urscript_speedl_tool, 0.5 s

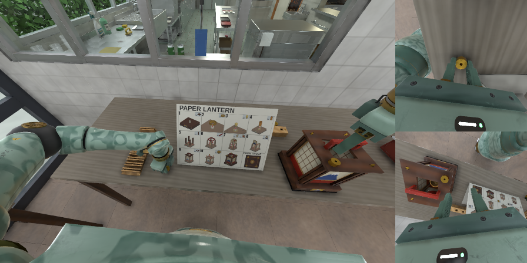R 390 287 194, 1 100 1, -90 1 -43, 46. L -147 592 270, -1 100 0, 30 0 95, 25. Base. Camera 1418, 0 77 64, 100 0 0

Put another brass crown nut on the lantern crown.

speedl(in_tool([0.000, 0.000, 0.000, 0.00, 0.00, 0.00]), a=5) # right
rq_move(149) # right
speedl(in_tool([0.001, -0.001, -0.197, 0.00, 0.00, 0.00]), a=5) # left
rq_move(212) # left
set_base([0.000, 0.000, 0.000])
